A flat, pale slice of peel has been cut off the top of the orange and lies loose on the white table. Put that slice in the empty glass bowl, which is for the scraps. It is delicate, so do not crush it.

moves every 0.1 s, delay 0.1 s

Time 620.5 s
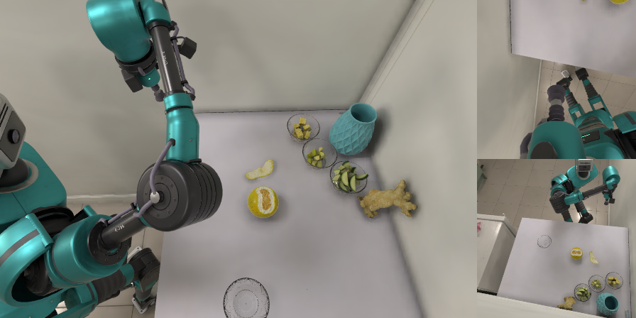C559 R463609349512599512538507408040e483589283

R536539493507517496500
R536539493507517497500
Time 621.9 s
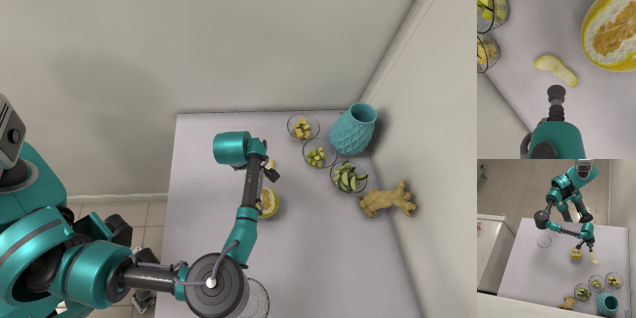C559 R513665340535590525464538415040e493617258

R501501500
hold
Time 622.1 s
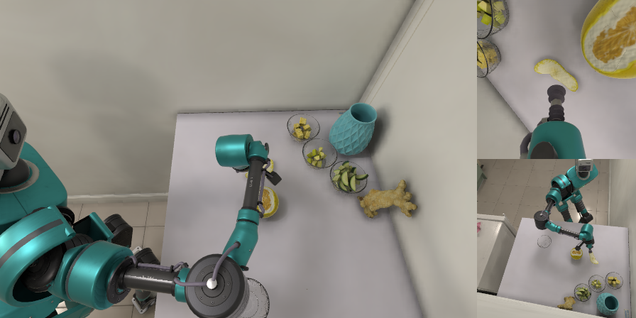C559 R514665339535590526464538415040e493617258

hold
R501504502498500503500
R503510505495500507500
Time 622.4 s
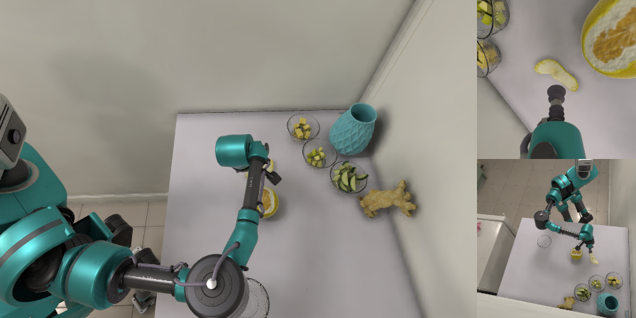C559 R514665340534590525464538415040e493618259

R506515508493500510500
R507518510491500512460
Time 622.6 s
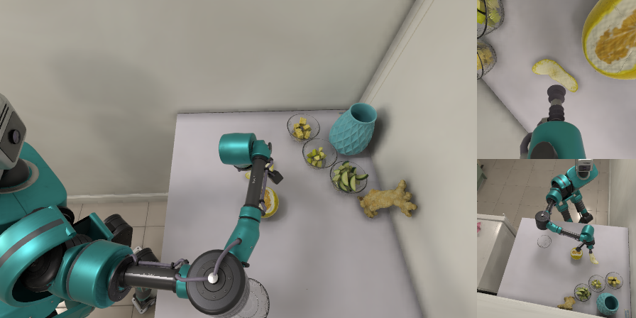C559 R515668341528594521461531413040e494619264

R507519510490500513500
R507520510491500513500
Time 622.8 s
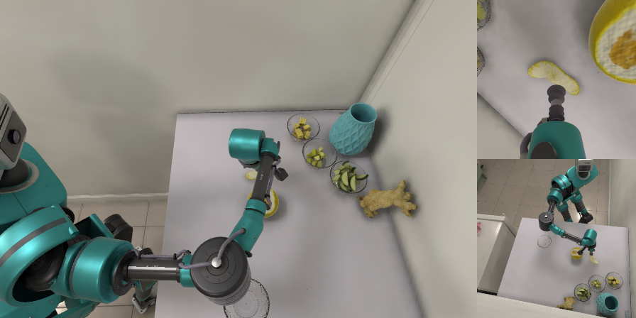C559 R516672343519597514459521411040e494620270

R506520507493500511500
R503521504495500507500
